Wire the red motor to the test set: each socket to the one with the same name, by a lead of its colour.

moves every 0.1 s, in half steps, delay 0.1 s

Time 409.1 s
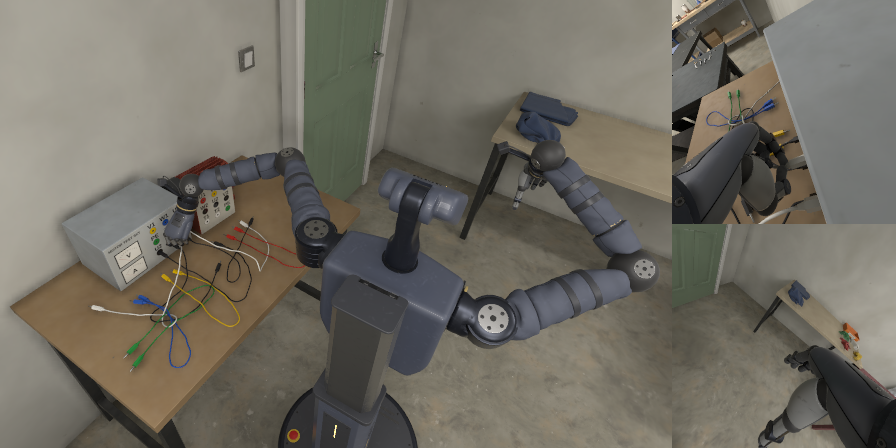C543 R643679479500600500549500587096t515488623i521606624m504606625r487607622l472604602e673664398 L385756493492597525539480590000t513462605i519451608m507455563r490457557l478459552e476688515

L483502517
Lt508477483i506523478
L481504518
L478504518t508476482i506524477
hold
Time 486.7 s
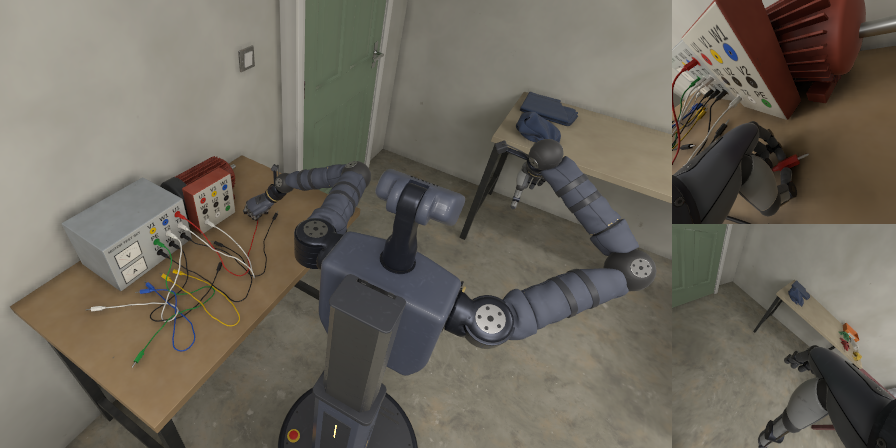C543 R642679480500600500549500587096t515488623i521606624m504606625r487607622l472604602e672664398 L440779553494598520596500529005t518469607i518441608m506456563r491459557l478459551e529695513

Lt499505500i499492500m500501506r499501504l501503503
Lt499502499m500501508l501502505
Lm500501507r500500506l500501503
Lm500500505r500500504l500500502
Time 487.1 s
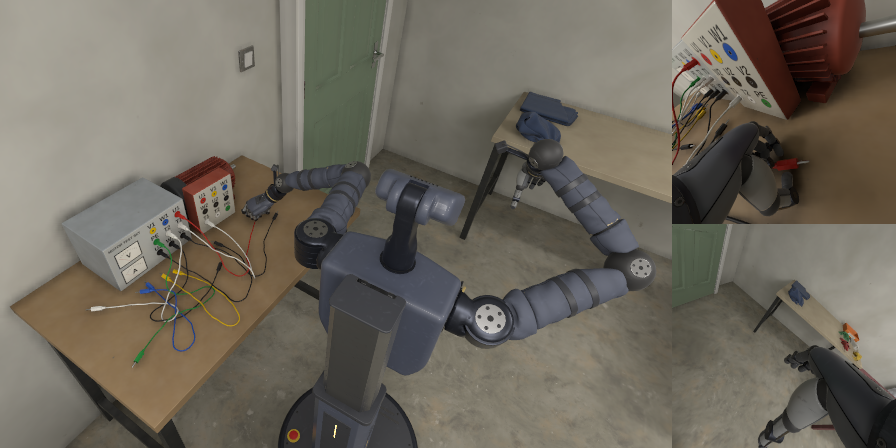C543 R642679480500600500549500587096t515488623i521606624m504606625r487607622l472604602e672664398 L440779553494598520596500529014t517474606i518433608m506457571r490460562l479461555e529696513

L501496498r500499503l501501502
L501486496m500499502r500500502l500500502
L503474493l500500502
L504466485
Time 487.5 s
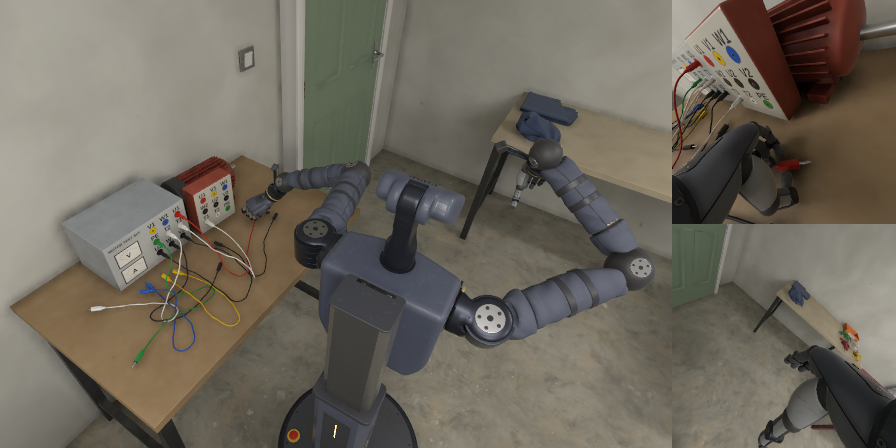C543 R642679480500600500549500587096t515488623i521606624m504606625r487607622l472604602e672664398 L441776553494598520596500529014t517474606i518433608m506456574r490460565l479461558e530693513

L506462479l500500502e509458495
L507460475
L509466476
L506476479
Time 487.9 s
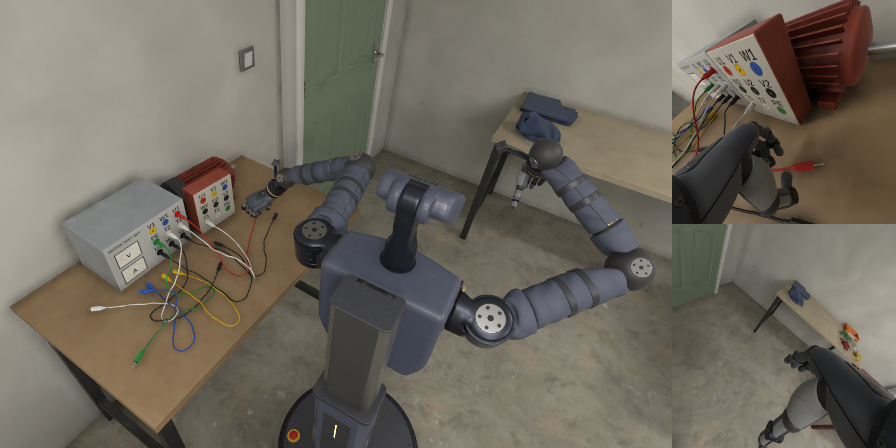C543 R642679480500600500549500587096t515488623i521606624m504606625r487607622l472604602e672664398 L442769548494598520596500529014t517474606i518433608m506456574r490460566l478461559e532686512

L503486487
hold
hold
L500500500t500496500i500504500
Lt500495500i500505500
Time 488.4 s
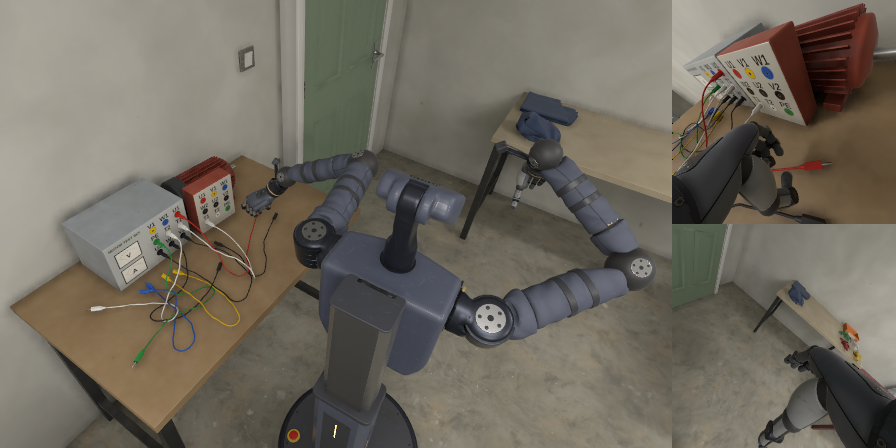C543 R642679480500600500549500587096t515488623i521606624m504606625r487607622l472604602e672664398 L443766546494598520596500529014t517474606i518433608m506456574r490460566l478461560e533683511

hold
Lt500499500i500501500
Lt500498499i501504498m500500499r500500499l501499499
Lt500500501i500501500m499500500r500500501l501500500
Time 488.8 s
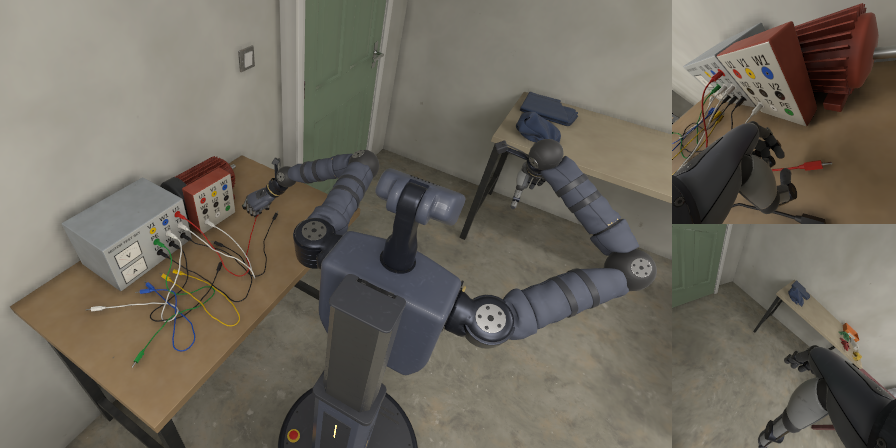C543 R642679480500600500549500587096t515488623i521606624m504606625r487607622l472604602e672664398 L443766546494598520596500529007t517469606i518437608m506456574r490460566l478461559e533683511

Lt501497498i501505498m500500499r500500499
Lt500500501i500499501m500500501r500500501
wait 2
L500488497500496500500t500501500
L498474493500490500500
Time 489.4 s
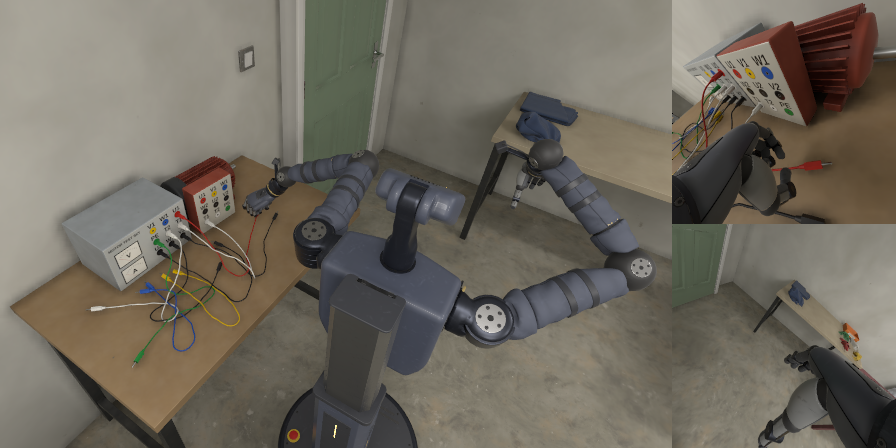C543 R642679480500600500549500587096t515488623i521606624m504606625r487607622l472604602e672664398 L443766546493598520595500530006t518468607i518438608m506456575r490460566l479461560e534683510

L495458491500482500500
L494446485500474500500e507490495
L492436478500468500500
L488430467500464500500
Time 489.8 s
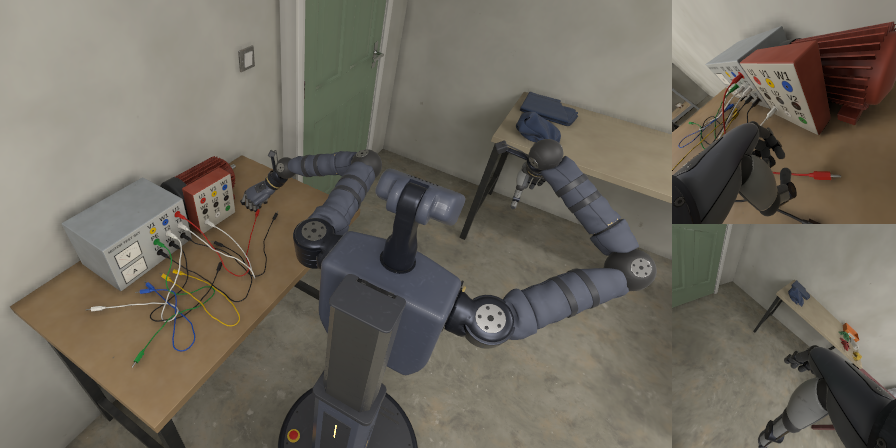C543 R642679480500600500549500587096t515488623i521606624m504606625r487607622l472604602e672664398 L442757543491598519590500544006t518468606i518438608m506456575r490460566l479461560e535682510

L480442451500462500500
L473460437500462500500e488484503
L468478428498462499500e478490508
L466492424498462499500e476502511
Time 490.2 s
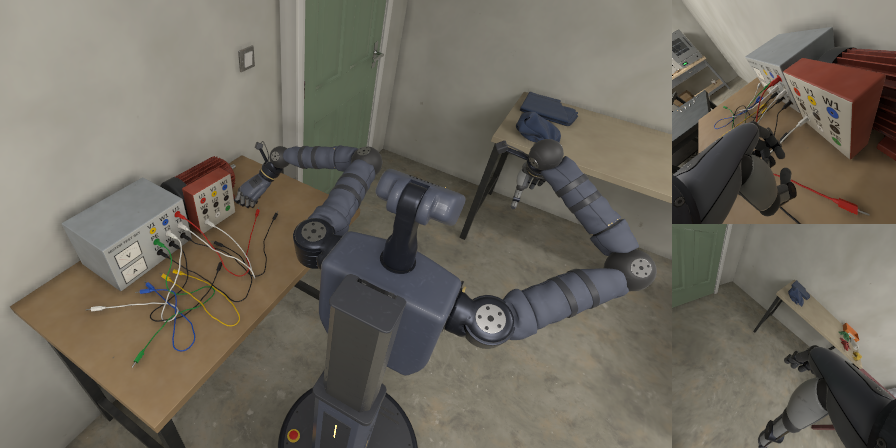C543 R643679480500600500549500587096t515488623i521606624m504606625r487607622l472604602e672664398 L437746532486598516574500567006t518468606i518438608m506456575r490460566l479461560e535679509

L467500422500462500500e474508513
L467500422500462500500e467508515
L467500422500462500500e462506516
L467500422500462500500e459506516
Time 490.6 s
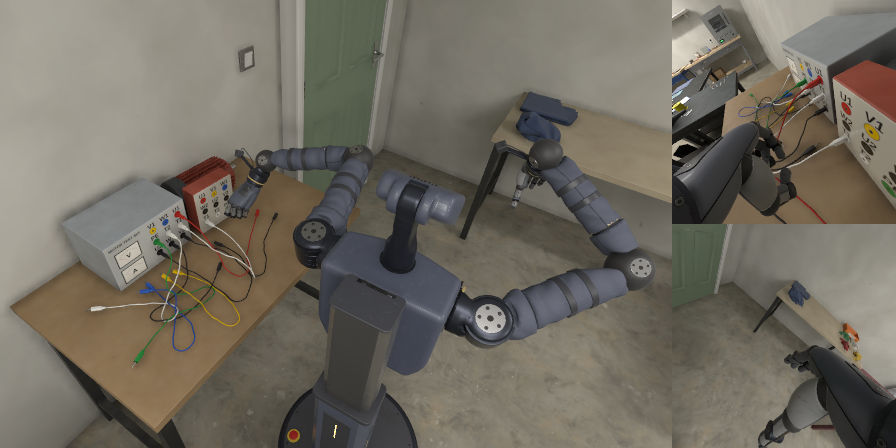C543 R642679480500600500549500587096t515488623i521606624m504606625r487607622l472604602e672664398 L429745513482598511550500587006t518468606i518438608m506456575r490460566l479461560e527680513

L467500422500462500500e455504515
L466500424498462499500e446504516
L467502422498460499500e442506515
L466500421499462502500e440508514
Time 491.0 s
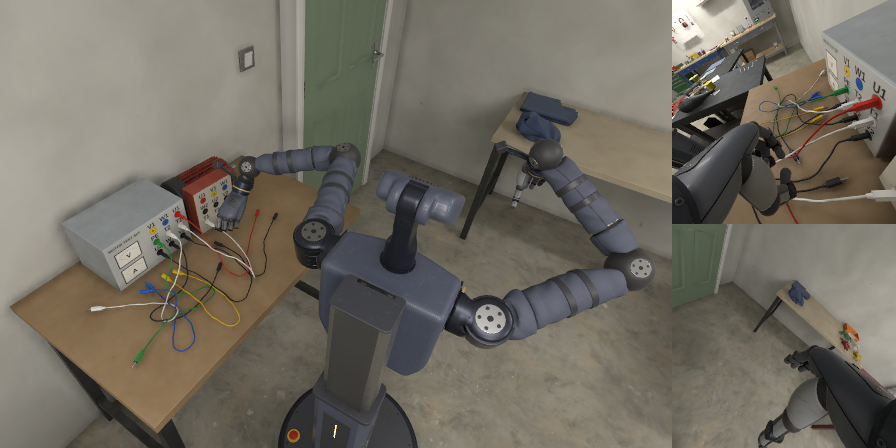C543 R642679480500600500549500587096t515488623i521606624m504606625r487607622l472604602e672664398 L422745497480598505523500597006t518468606i518438608m506456575r490460566l479461560e516681516

L466500421500462500500e439510512
L466500424500462500500e428508509
L466500424500462500500e424508506
L466500424500462500500e423510503
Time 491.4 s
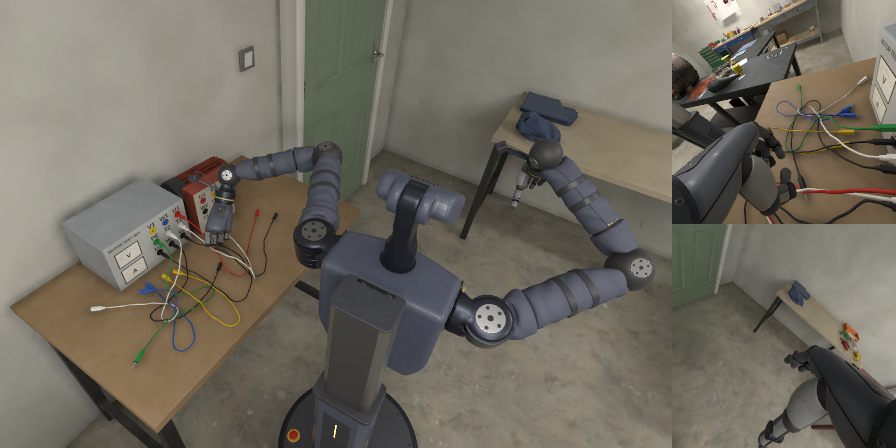C543 R642679480500600500549500587096t515488623i521606624m504606625r487607622l472604602e672664398 L414745480479598499495500600006t518468606i518438608m506456575r490460566l479461560e501682518

L467500422500462500500e417510498
L467500422500462500500e414506492
L467500422500462500500e410508487
L465500423497462500500e411510483
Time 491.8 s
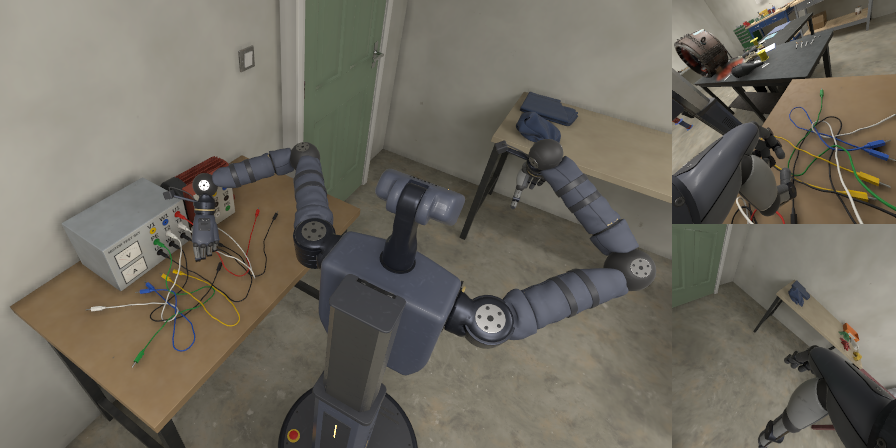C543 R642679480500600500549500587096t515488623i521606624m504606625r487607622l472604602e672664398 L408745465480598494470499595006t518468606i518438608m506456575r490460566l479461560e488683517

L465500423497462500500
L467500422500462500500
L467500422500462500500
L467500422500462500500
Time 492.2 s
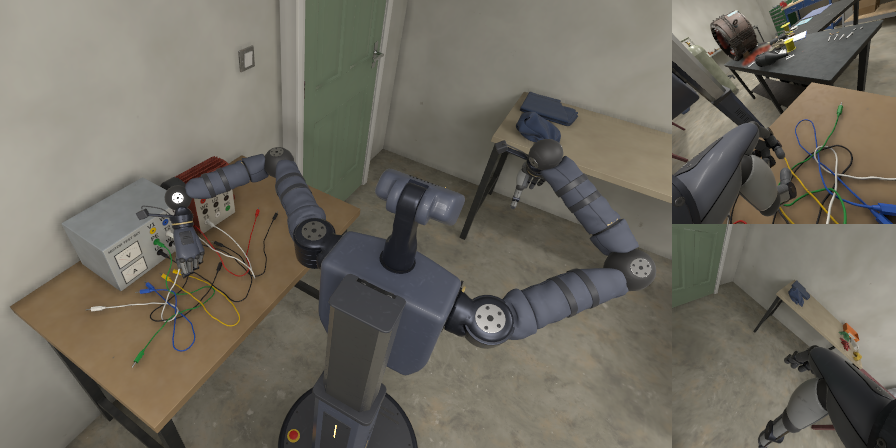C543 R642679480500600500549500587096t515488623i521606624m504606625r487607622l472604602e672664398 L401745448483598488444500583006t518468606i518438608m506456575r490460566l479461560e469686513

L466500421500462500500e410508449
L466502421502462501500e410508440
L466504424502462501500
L466510424500462500500
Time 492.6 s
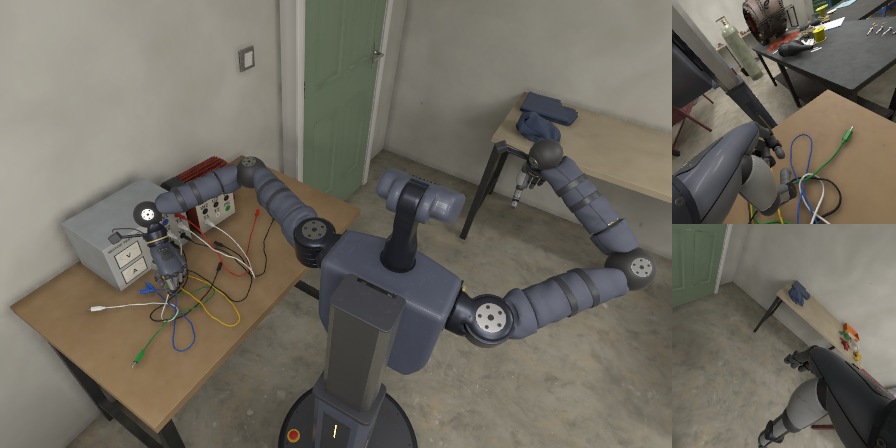C543 R642679480500600500549500587096t515488623i521606624m504606625r487607622l472604602e672664398 L393745431487598484423500564006t518468606i518438608m506456575r490460566l479461560e449689502

L468530425500464500500
L468550428500468500500
L473570437500470500500
L477582448499472502500
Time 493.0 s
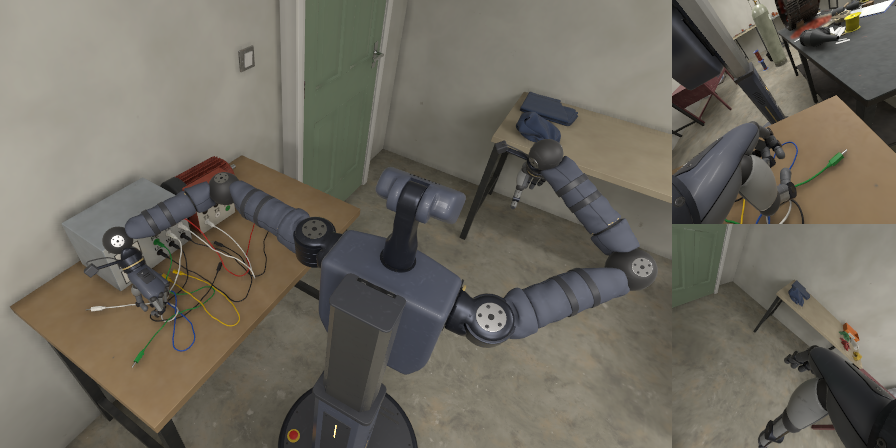C543 R642679480500600500549500587096t515488623i521606624m504606625r487607622l472604602e673664398 L387753416492598481409501542006t518468606i518438608m506456575r490460566l479461560e433692485

L483580461499476502500e462526429
L487568469502480501500e472526436
L492548478502486501500e480522451
L494532485499492502500
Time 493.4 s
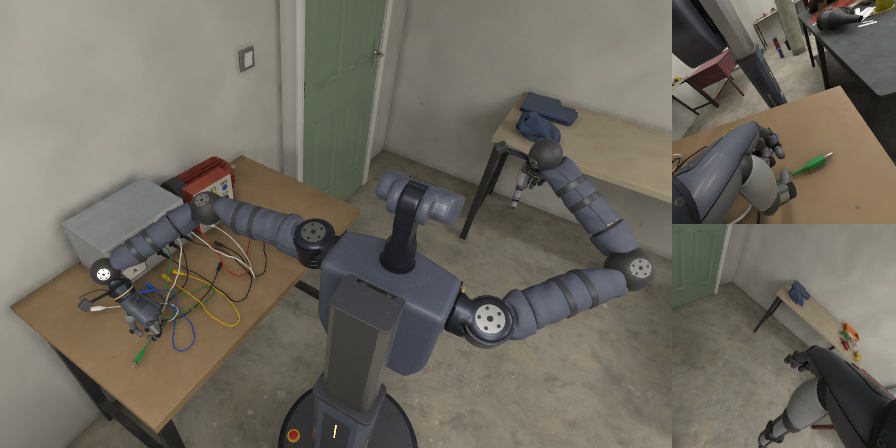C543 R642679480500600500549500587096t515488623i521606624m504606625r487607622l472604602e672664398 L383769407496598480403501525006t518468606i518438608m506456575r490460566l479461560e423697469

L498518493499496502500
L498504499
hold
hold
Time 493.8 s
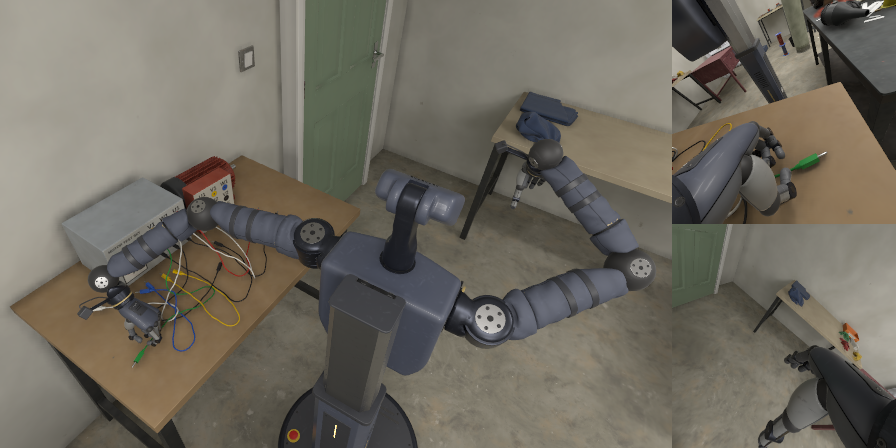C543 R642679480500600500549500587096t515488623i521606624m504606625r487607622l472604602e672664398 L383772406496598479403500522006t518468606i518438608m506456575r490460566l479461560e422699464

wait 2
L498508493
L494516485500502500500
L494524482503502500500
L496526486
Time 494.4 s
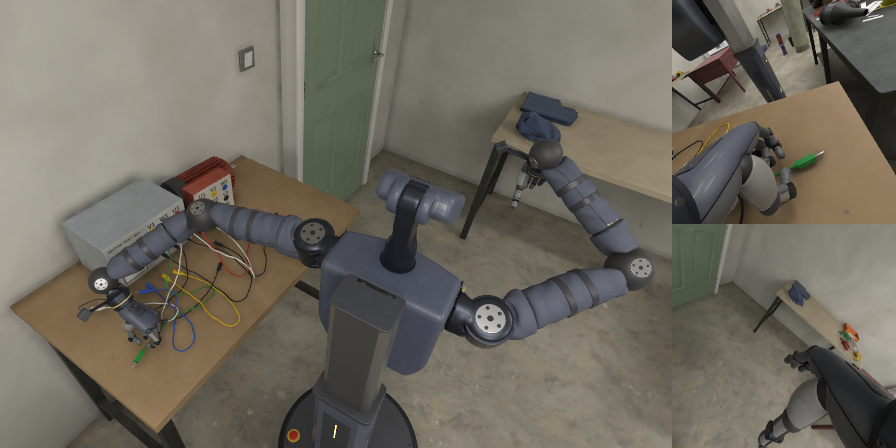C543 R642679480500600500549500587096t515488623i521606624m504606625r487607622l472604602e672664398 L382775404495598480403500523006t518468606i518438608m506456575r490460566l479461560e421700461

L499524492
L500520497
hold
hold
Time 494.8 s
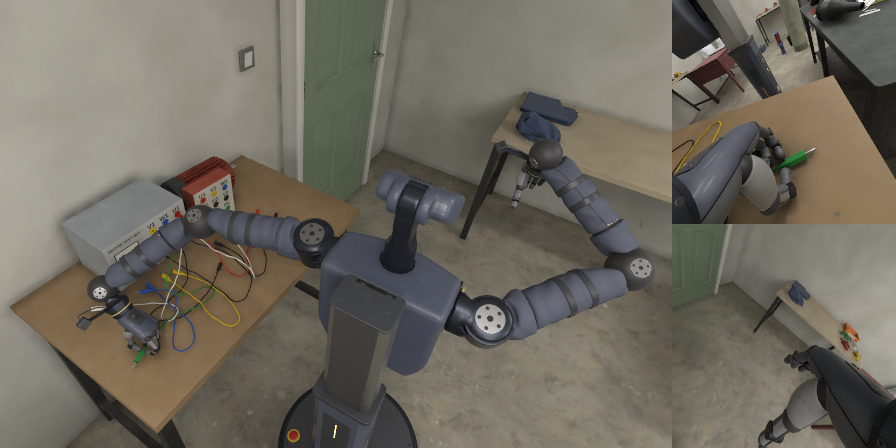C543 R642679480500600500549500587096t515488623i521606624m504606625r487607622l472604602e672664398 L381779403495598480403500524006t518468606i518438608m506456575r490460566l479461560e420701459

hold
Lt500496500i500504500
Lt500495500i500505500
Li500505500
L500502500i501505500
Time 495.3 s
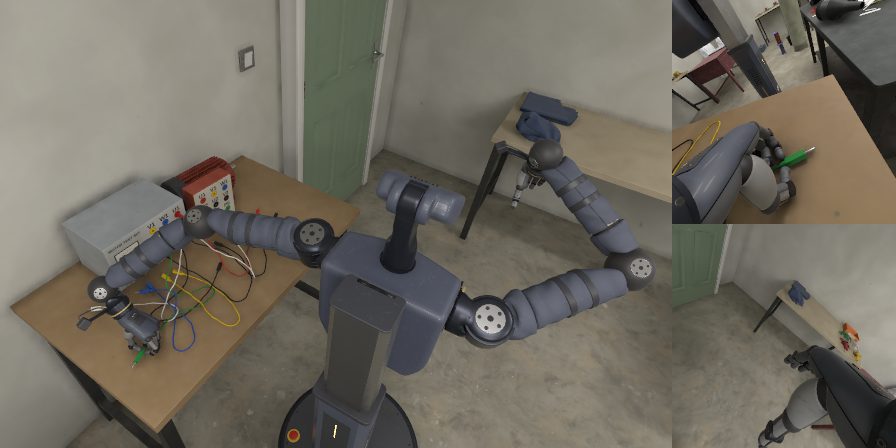C543 R642679480500600500549500587096t515488623i521606624m504606625r487607622l472604602e672664398 L381779403495598481403500524002t518465606i518441608m506456575r490460566l479461560e420701459

Li501505500
Lt500502500i500501500
Lt501494496i501506496m500500498r500500498l500499499
Lt502485491i503513490m500500497r500500497l500500498
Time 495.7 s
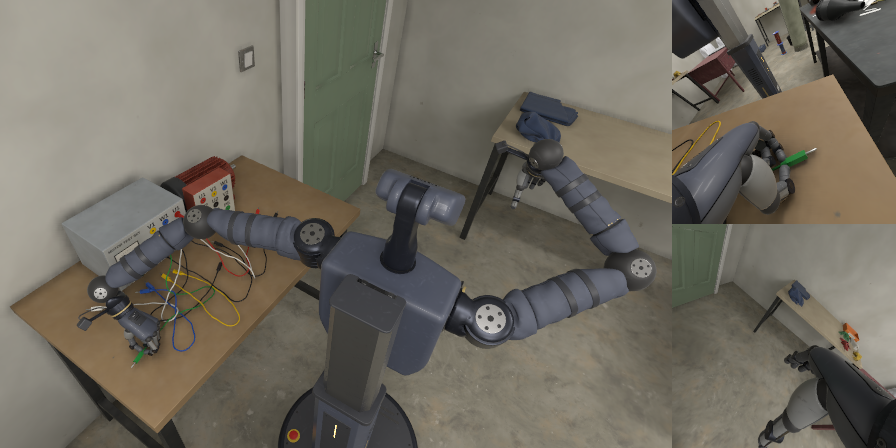C543 R643679480500600500549500587096t515488623i521606624m504606625r487607622l472604602e672664398 L381779403495598481403500523000t518465606i519445608m506456574r490460566l479461560e420701459

L500500500t503480487i504518486m500500497l500500497
L503486503t502484491i503516490m500500497r500500497l501500497
L508472506500502500500t501489494i502512494m500500497r500500497
L522462515500506500500t501492496i502508496m500500497r500500497l501499498
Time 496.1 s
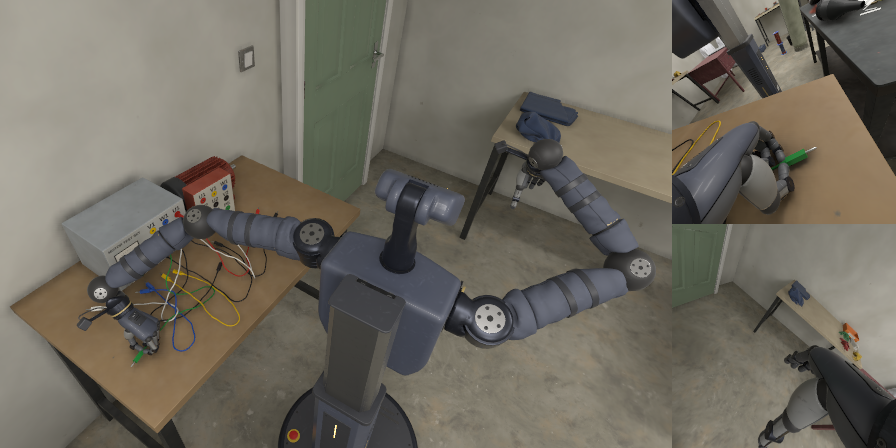C543 R642679480500600500549500587096t515488623i521606624m504606625r487607622l472604602e672664398 L382778403495598481403500524000t518462605i519447606m506456570r491460562l479461556e421700461

L537458524500512500500t501491496i501509495m500500497r500500497l500500498
L552460537502522501500m500500497l500500498
L566462545504530501500t502490495m500500497r499500497l500500498
L576464553506534499500i496509495m500500497l500499498
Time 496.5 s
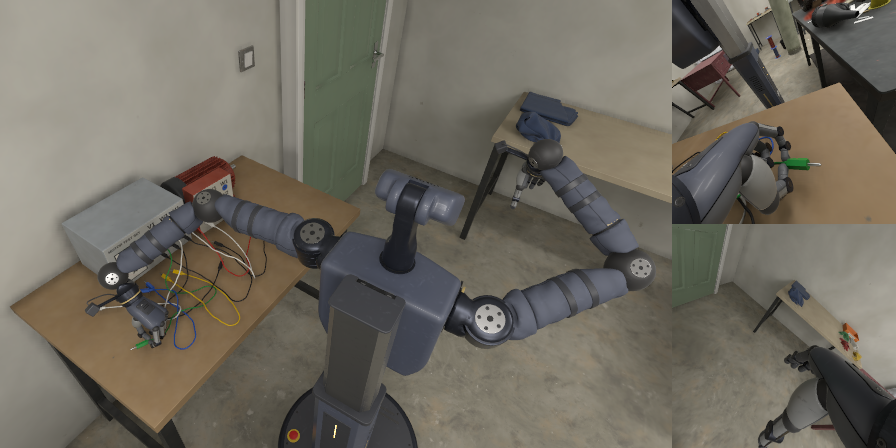C543 R642679480500600500549500587096t515488623i521606624m504606625r487607622l472604602e672664398 L389770408493598482405499533000t517462605i525448607m506456567r491460560l479461554e426696474

L577468557504536498500t503488493i497511493m500500497r500499498
L574474562503538500500t503485492i498514491m500499498l500499499
L568482565504536498500t504483490i501517488r500499499l500499499
L562488570504536498500t505481488i504519487r499499499
